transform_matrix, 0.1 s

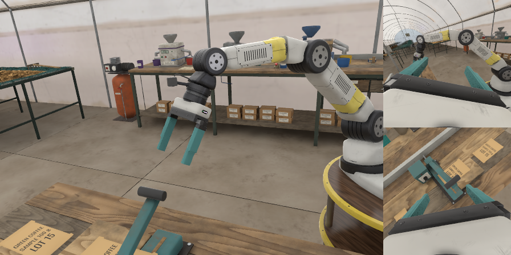R 838 -76 1196, 52 17 -84, 30 -95 0, 110. L 384 223 1356, 31 -94 -10, -89 -26 -38, 110. Camera 1002 629 1545, -28 -89 -36, -94 33 -8
right matrix: 0.798 0.299 0.523 0.838 0.249 -0.954 0.165 -0.076 0.548 -0.002 -0.836 1.196; gripper: 0.110
left matrix: -0.335 -0.889 0.313 0.384 -0.204 -0.256 -0.945 0.223 0.920 -0.381 -0.096 1.356; gripper: 0.110

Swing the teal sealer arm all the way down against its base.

done
